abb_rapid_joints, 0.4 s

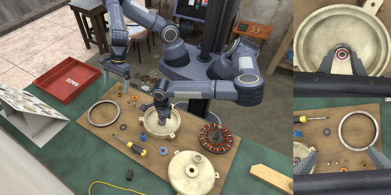R joints 49 40 75 105 108 -68 48, 509 -231 1066, 36 0 -93, 0 -100 0, 110. L joints 10 74 56 92 102 -76 36, 463 -7 899, 0 0 -100, -63 -78 0, 36. Torso joints 577. Base. Camera 917 270 1673, -52 -41 -75, -56 83 -7
T_ROB_R: MoveAbsJ [48.8,39.6,75.2,105.2,107.5,-67.5,47.7], vmax, fine, tool0;
T_ROB_R: g_MoveTo 110.0;
T_ROB_L: MoveAbsJ [9.6,73.6,55.9,92.2,101.8,-76.1,35.7], vmax, fine, tool0;
T_ROB_L: g_MoveTo 35.9;
Set_torso [577.3];
Set_base [0.0,0.0,0.0];

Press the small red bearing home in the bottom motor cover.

T_ROB_L: MoveAbsJ [9.4,72.9,56.4,92.1,102.7,-76.7,35.5], vmax, fine, tool0;
